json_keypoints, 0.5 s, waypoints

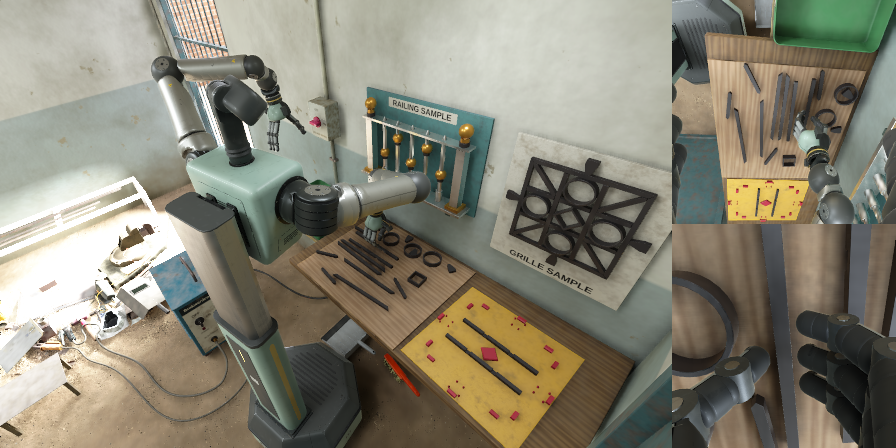R 523 -109 51, 0 0 -100, -98 21 0, 17, tips 0 -18 145, 23 17 147, 0 17 146, -23 17 147. L 444 246 488, 5 -18 -98, 98 -17 8, 126, tips 0 76 145, 23 -74 147, 0 -74 147, -23 -74 147. Base. Camera -403 -732 1058, 57 53 -63, 61 -78 -10
{"right": {"points": [522.7, -108.3, 170.8, 540.8, -112.5, 50.7, 504.3, -104.7, 50.8], "thumb": [0.0, -18.5, 145.0], "index": [23.0, 16.8, 146.6], "middle": [0.0, 16.5, 146.4], "ring": [-23.0, 16.8, 146.7]}, "left": {"points": [438.1, 267.2, 606.0, 515.9, 233.6, 494.0, 372.4, 258.6, 482.1], "thumb": [0.0, 75.7, 144.9], "index": [23.0, -74.0, 146.6], "middle": [0.0, -74.0, 146.6], "ring": [-23.0, -74.0, 146.6]}, "base": [0.0, 0.0, 0.000]}

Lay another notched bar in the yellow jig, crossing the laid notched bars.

{"right": {"points": [523.2, -109.9, 146.6, 541.2, -114.2, 26.5, 504.9, -106.3, 26.6], "thumb": [0.0, -18.6, 144.9], "index": [23.0, 17.0, 146.5], "middle": [0.0, 16.6, 146.3], "ring": [-23.0, 16.9, 146.7]}, "left": {"points": [437.9, 267.0, 606.1, 515.7, 233.6, 494.0, 372.3, 258.5, 482.2]}, "base": [0.0, 0.1, 0.000]}
